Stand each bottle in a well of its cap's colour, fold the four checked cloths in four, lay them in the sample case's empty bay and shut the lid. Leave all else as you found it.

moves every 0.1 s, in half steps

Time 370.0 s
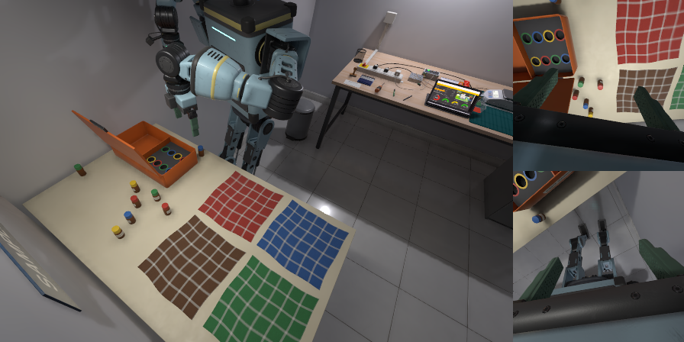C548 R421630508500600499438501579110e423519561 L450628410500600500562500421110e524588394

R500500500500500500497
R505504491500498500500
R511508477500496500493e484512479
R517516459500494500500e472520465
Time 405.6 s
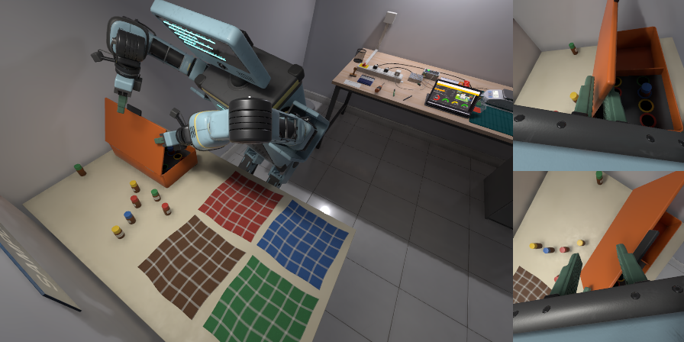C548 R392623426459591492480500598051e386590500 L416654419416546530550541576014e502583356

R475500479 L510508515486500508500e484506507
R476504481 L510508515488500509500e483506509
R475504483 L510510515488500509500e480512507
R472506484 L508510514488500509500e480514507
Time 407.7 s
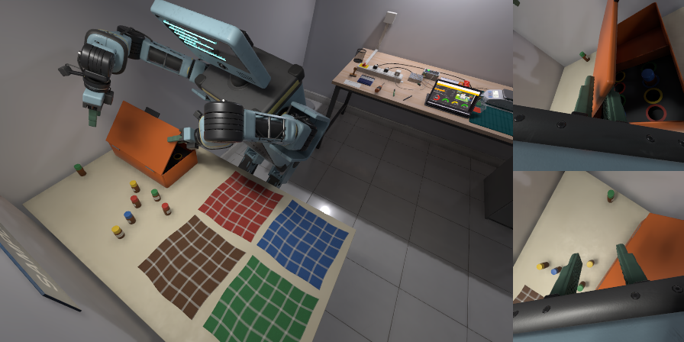C548 R370630415459591492480500598051e383597495 L423663429407534516537574556014e486591366

R458550496e491520504
R452556495
R452558495
R451560497
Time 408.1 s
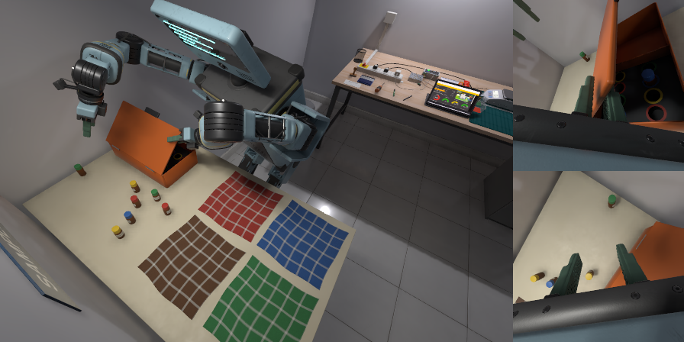C548 R361640414459591492480500598051e381602495 L423663429407534516537574556014e486591366

R451560497
R451558497
R454556496e493524496
R461548496e496518495
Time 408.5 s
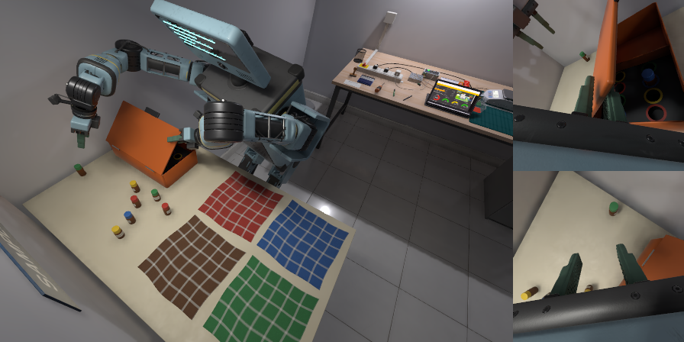C548 R349655413459591492480500598051e379609495 L423663429407534516537574556014e486591366

R470540496
R476530497
R482518499
R491510499
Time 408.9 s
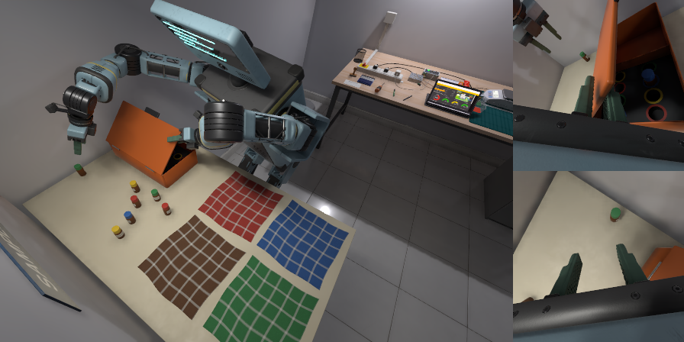C548 R344662413459591492480500598051e378612494 L423663429407534516537574556014e486591366

hold
R500500500
hold
hold
Re504482500
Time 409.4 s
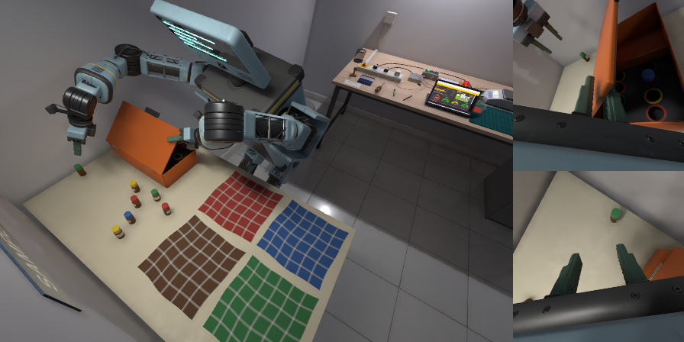C548 R343662413459591492480500598051e378612494 L423663429407534516537574556014e486591366

Re509464496
Re512458495
Re512464495
Re513464494
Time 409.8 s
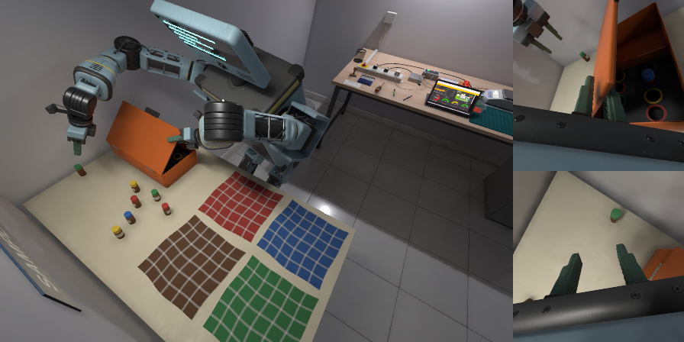C548 R343662413459591492480500598051e380604493 L423663429407534516537574556014e486591366

Re514464492
R500498500e514466492
Re508482495
hold
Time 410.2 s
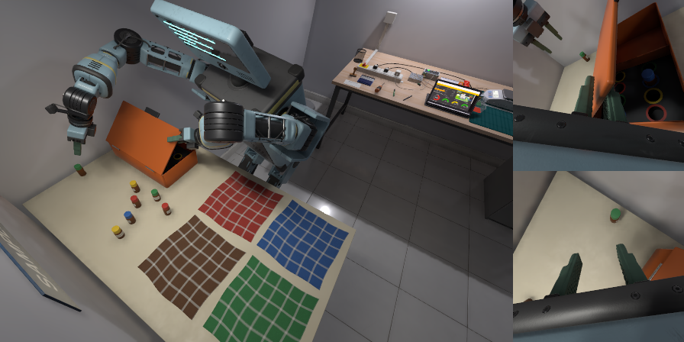C548 R343662413459591492480500598051e383598491 L423663429407534516537574556014e486591366

hold
hold
hold
R489504503
